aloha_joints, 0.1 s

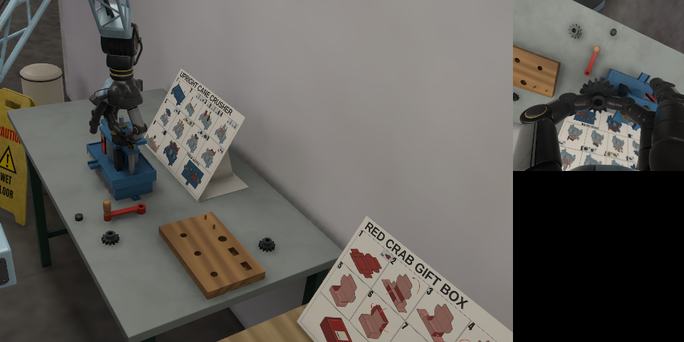R joints -20 38 24 107 -24 40 -50, 562 397 241, 1 0 -100, -31 95 -1, 18, tips 0 -22 158, 30 96 176, 0 19 160, -30 94 176. Torso joints 596. Base. Camera 86 -879 973, 51 69 -52, 83 -54 10
[-0.348, 0.660, 0.422, 1.869, -0.413, 0.697, -0.871, 0.12, 0.000, -0.022, 0.158, 0.030, 0.096, 0.176, 0.000, 0.019, 0.160, -0.030, 0.094, 0.176, 0.596, 0.000, 0.000, 0.000]

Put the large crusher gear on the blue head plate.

[-0.418, 0.681, 0.411, 1.752, -0.373, 0.781, -0.769, 0.02, 0.000, -0.014, 0.154, 0.030, 0.095, 0.176, 0.000, 0.005, 0.153, -0.030, 0.094, 0.176, 0.596, 0.000, 0.000, 0.000]
